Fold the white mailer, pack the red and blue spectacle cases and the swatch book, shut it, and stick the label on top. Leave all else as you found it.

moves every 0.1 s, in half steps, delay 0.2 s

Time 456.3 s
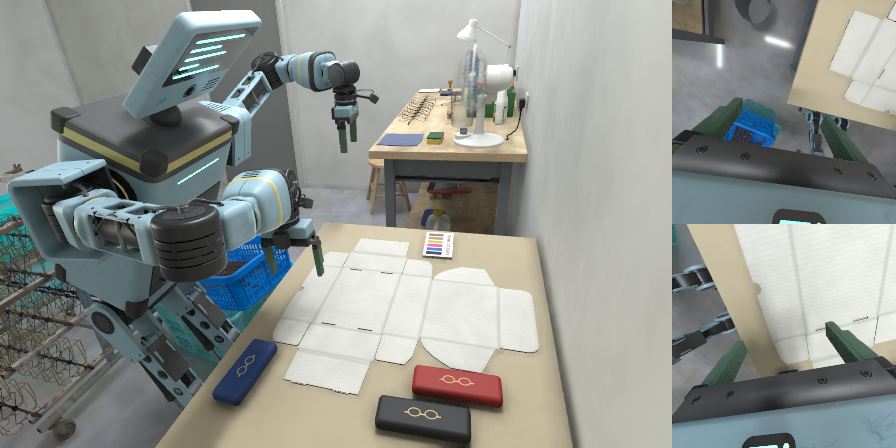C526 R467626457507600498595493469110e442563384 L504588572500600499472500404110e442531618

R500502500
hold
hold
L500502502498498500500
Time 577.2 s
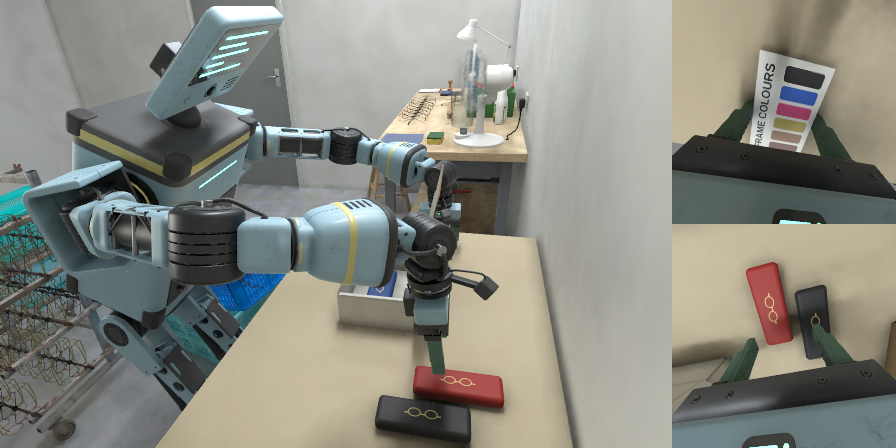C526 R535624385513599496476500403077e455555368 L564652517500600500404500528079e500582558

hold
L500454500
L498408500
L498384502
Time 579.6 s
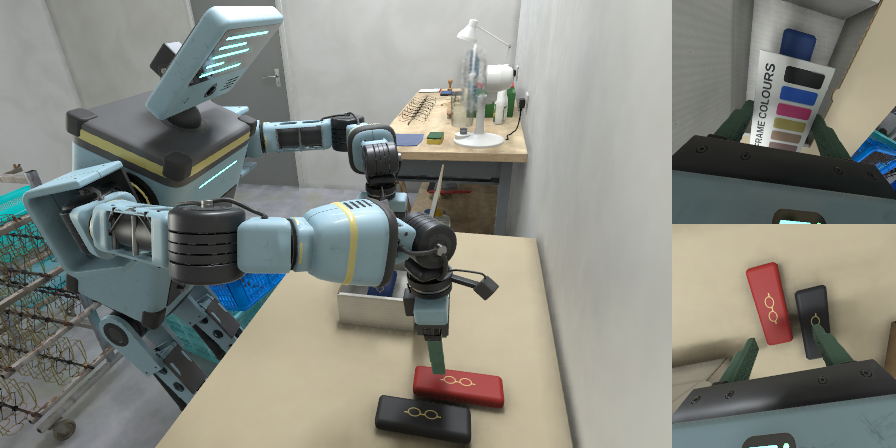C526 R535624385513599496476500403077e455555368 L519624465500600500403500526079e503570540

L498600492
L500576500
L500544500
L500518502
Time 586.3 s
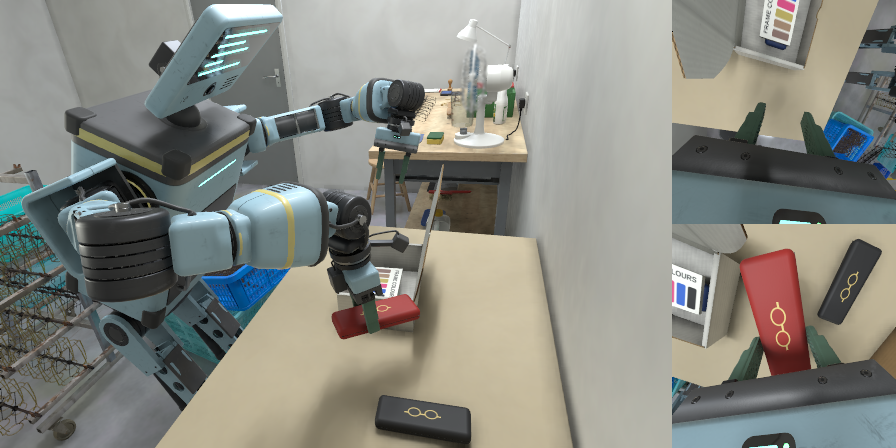C526 R504617405513599505540499408060e439548354 L529595510477596484405481525050e495562577

R517498576500464500500e547496544
R519500578500464500500e548500548
R521498579500464500500e544502551
R519502578500464500500e544508551
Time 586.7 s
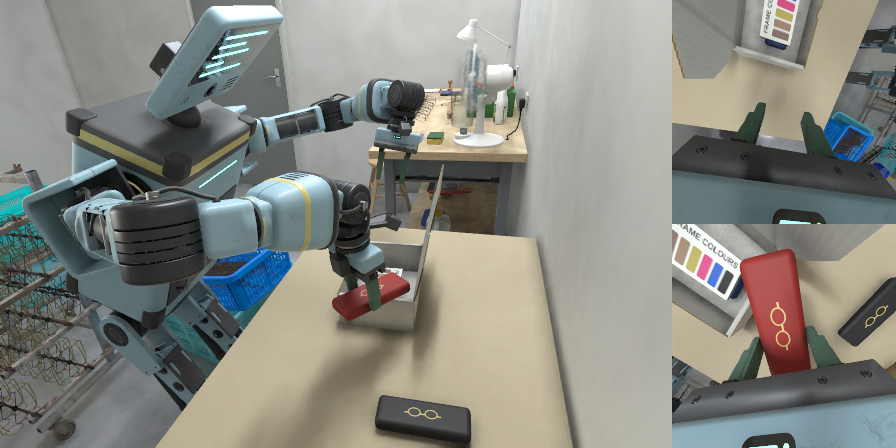C526 R506617421511599509563500422060e449547363 L529595510477596484405481525050e495562577

R521498579502464500500e543506555
R521500577502464500500e542506559
R521500579500464500500
R519500578500464500500
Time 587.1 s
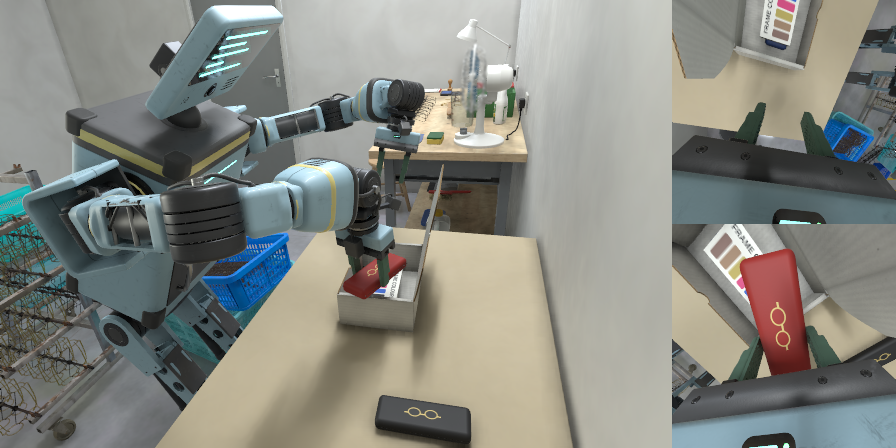C526 R511617438508599512582500442060e458549375 L529596510477596484405481525050e495562577

R518506574500464500500
R518522564500470498500
R514546550500478498500
R507576527502486500500e518540531
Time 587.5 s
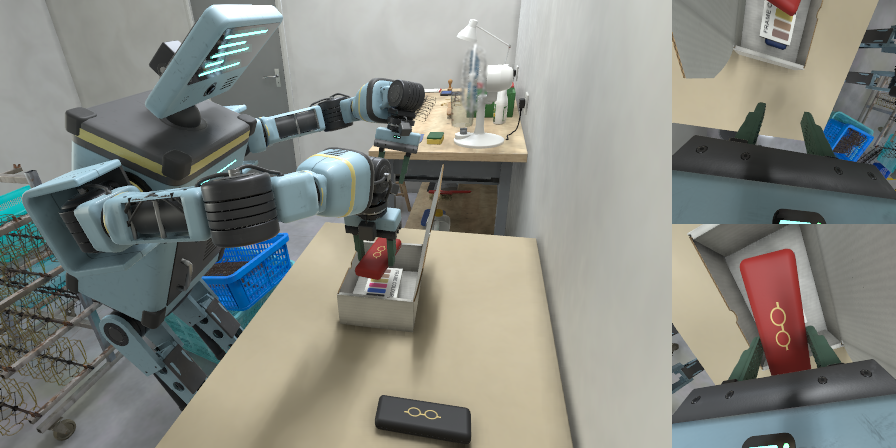C526 R515618454504599513594500467060e466553389 L529595510477596484405481525050e495562577

R502590510
R500568500
R500532498500502498500
R500516498
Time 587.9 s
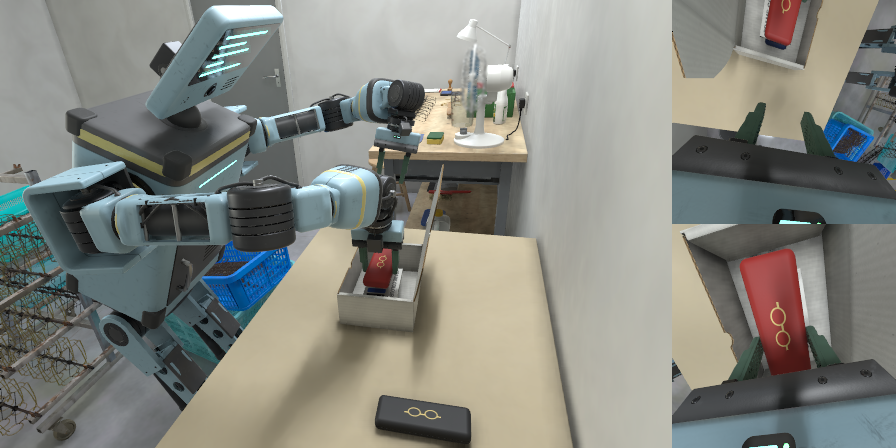C526 R516634460503599514597501475060e468562393 L529595510477596484405481525050e495562577

R498514500
R500510500
hold
hold
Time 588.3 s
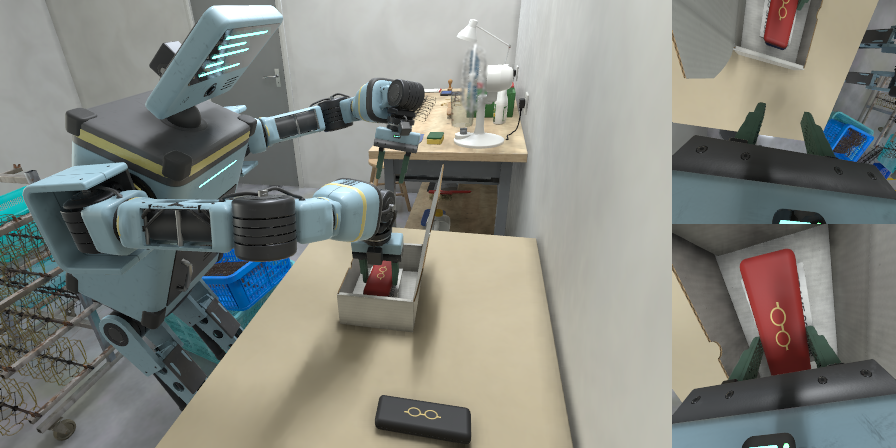C526 R516638460504599514597500474060e468563393 L529595510477596484405482525050e495562577

R500502500500500500512
hold
hold
hold
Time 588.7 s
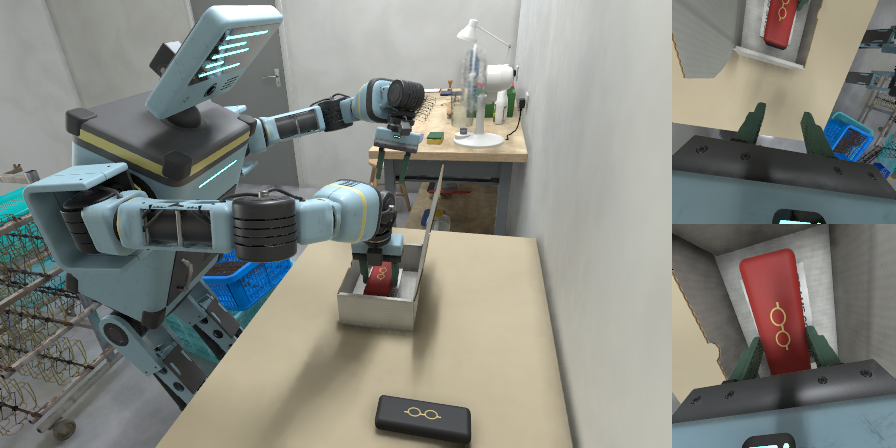C526 R516638460504599514597499474071e468564393 L529595510477596484405481525050e495562577

R500492498
R499462494
R498430490e494458489
R496416491e491452487
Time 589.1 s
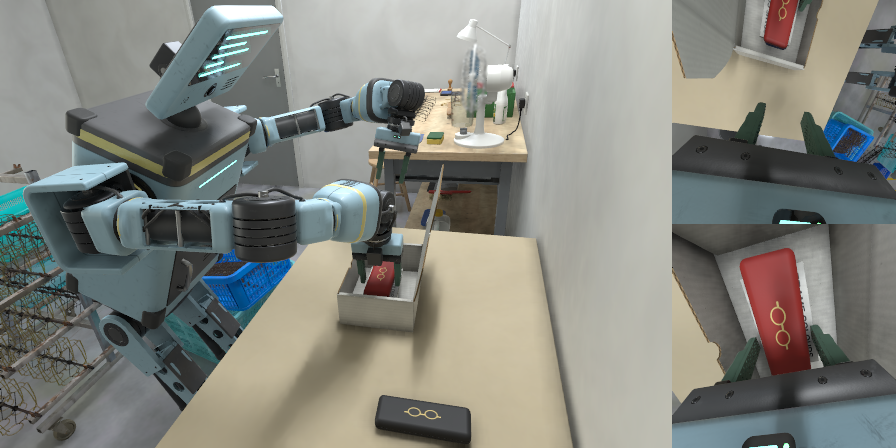C526 R516635459504599514597499474072e468562392 L529595510477596484405481525050e495562577

R496420491e492458489
R499450494e495474495
R500482498
hold
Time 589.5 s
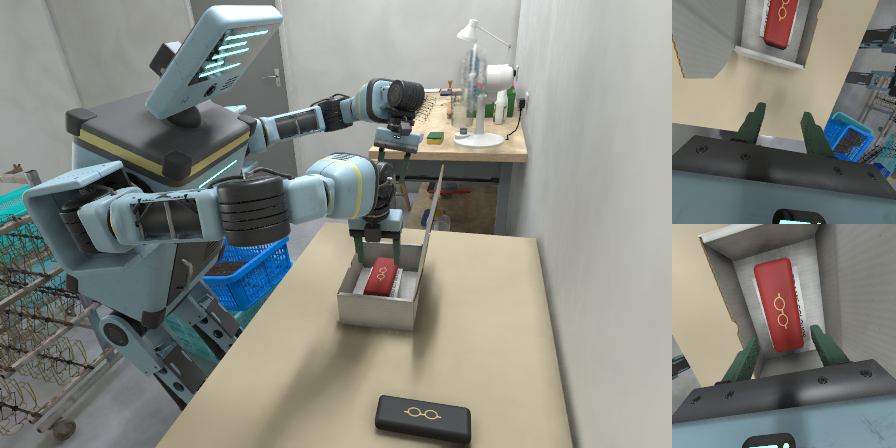C526 R515619457504599514597499474072e466553389 L529595510477596484405481525050e495562577

hold
R500500500
R499494494
R494468469500500502500
R487440441503500504495
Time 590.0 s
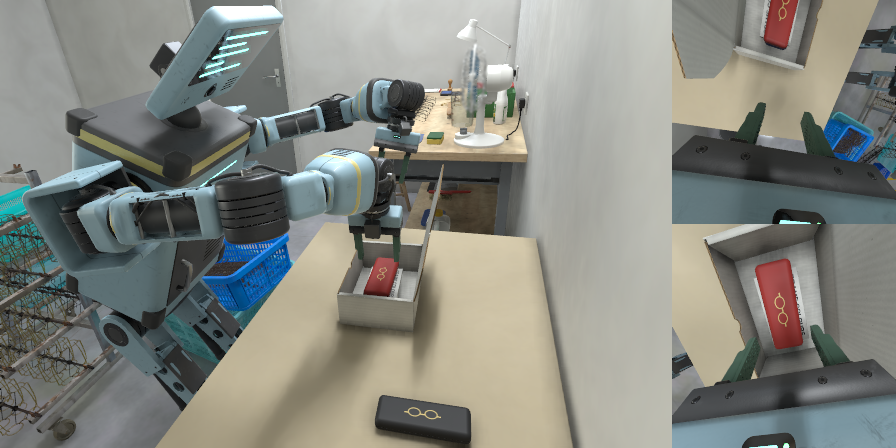C526 R515619457504599514597499474072e466553389 L529595510477596484405481525050e495562577

R482426426505500503500
R481424424505500503500e460466440
R484424426503500506500e459468447
R486424427503500506500e458472453 L506496497500500500510
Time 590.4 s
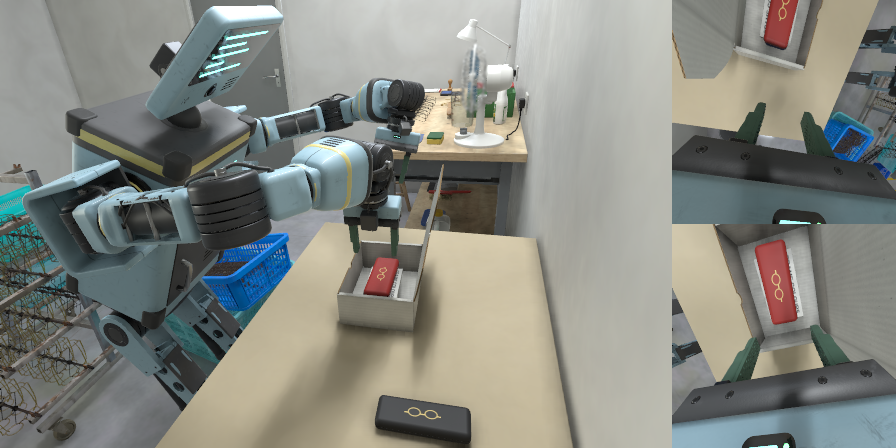C526 R512604442502599516597502474072e458547377 L529595510477596484405481525050e495562577

R492428424503500506500e461478459 L529480480500500498500
R504434426505500503493e472480473 L556462461499500494500
R542456443505500503500 L569468444498502492500
R578482463505500505500 L571486437498502490500
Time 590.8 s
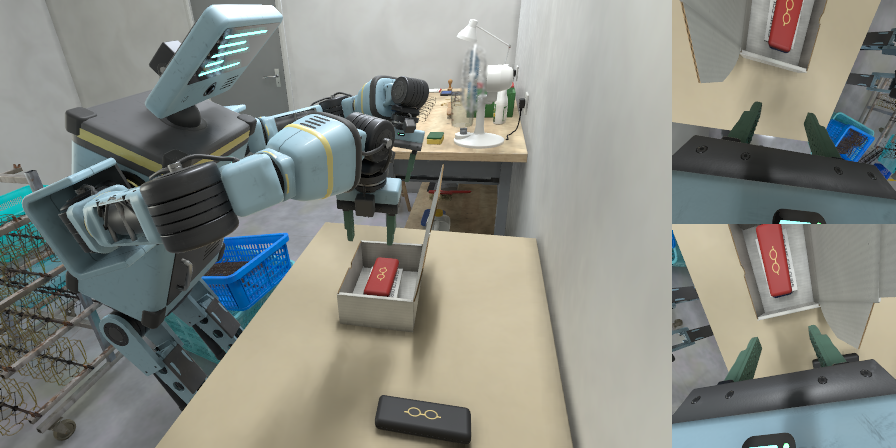C526 R511588426499598519597506475060e451542368 L535591506479596484405483525060e498559570

R592506480 L570502442498500492500
R591510488500502502500 L565504447498500492500
R566510493500502502500 L545504459498500492500
R530506498 L521502480
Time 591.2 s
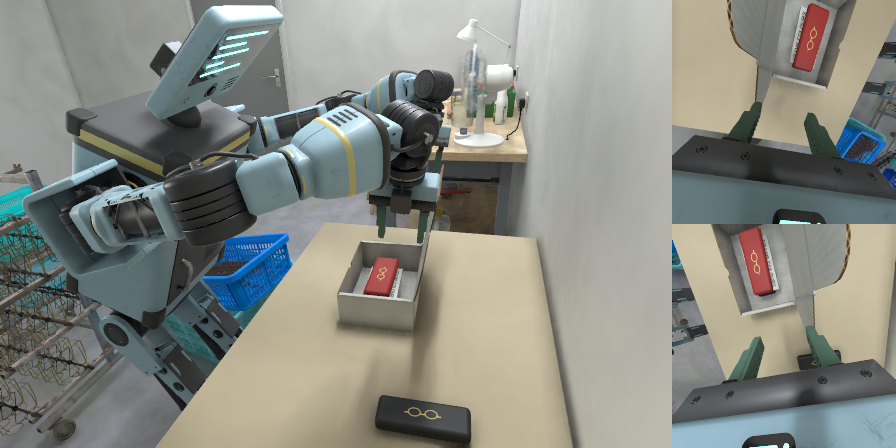C526 R528587420497597522596509474060e459545379 L550590494484597483404489526060e502557552

R506502501500500498500
hold
L500500500
R505514503500500502490 L501512496500500502490
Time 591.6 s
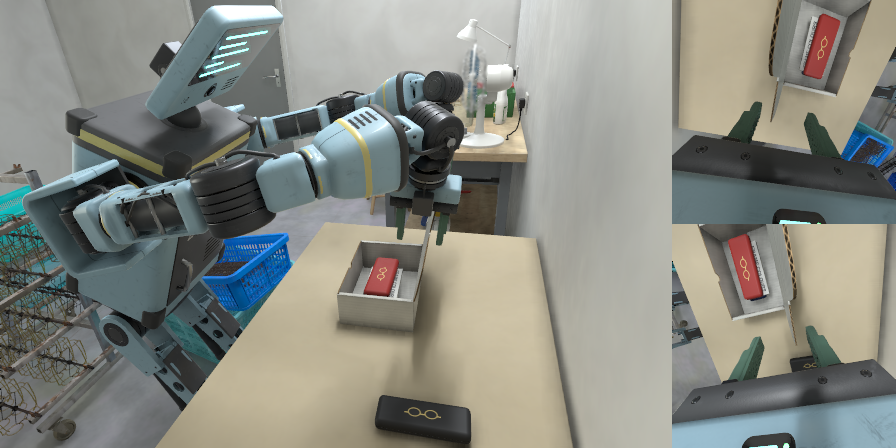C526 R532587420496597523596509474060e462546383 L552590491486597483404491526060e502556548

R505534505501500504500 L500530492501500504500
R506548509501500506487e513518514 L500546490501500506489
R508550509501500506500 L502548489502500508500
R505538507501500506500 L500536492501500506500
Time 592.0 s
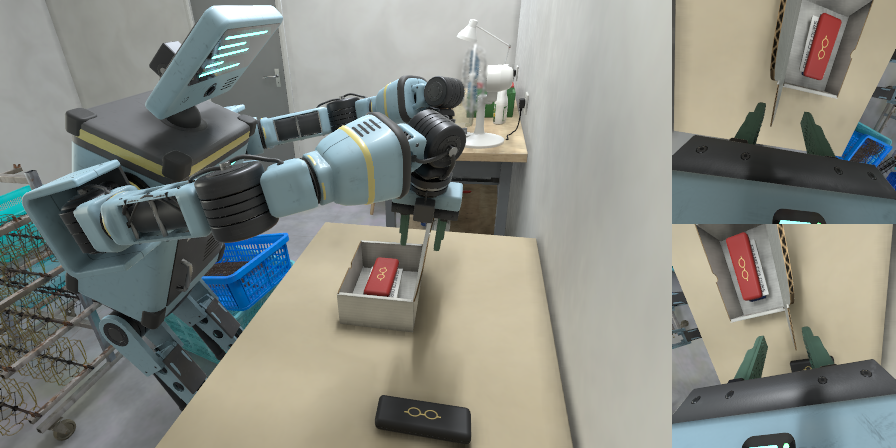C526 R533593421494597523596512474040e463549385 L552596490483597483404488526040e503559547

R503518504 L500516498
hold
L498500500
R500500500500500500460 L500500500500500500460e500492500
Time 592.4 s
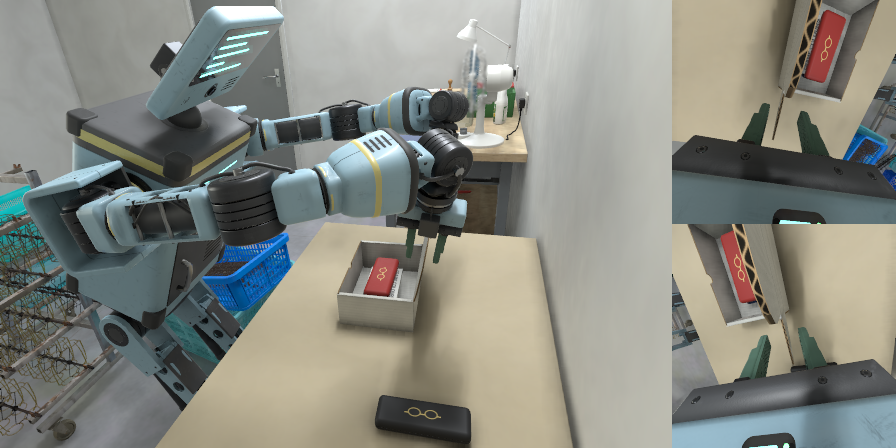C526 R534598422491597524596515474040e465551387 L552601489481597483404486526040e503561545

hold
hold
hold
hold
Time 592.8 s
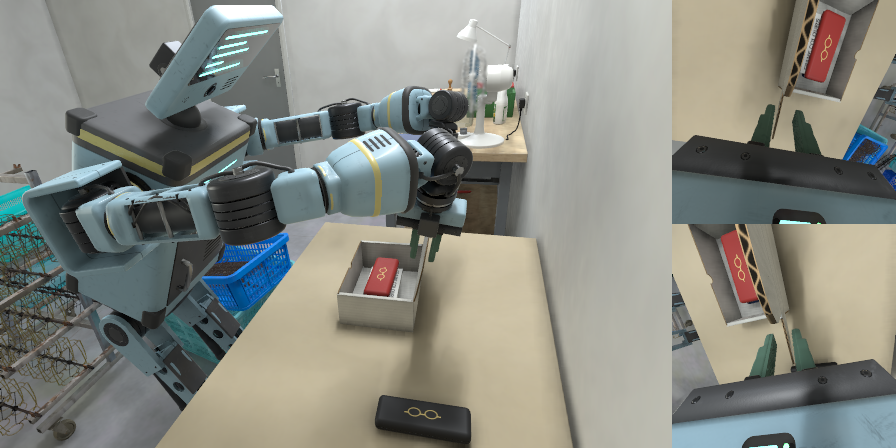C526 R534598422491597524596515474009e465551387 L552601489481597484404485526012e503560545

hold
L500500498
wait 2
R496500501498516500500 L494500501502484500500
R491500504496532499500 L490498502504468497500
R489498504496538499500 L488498500506462497500
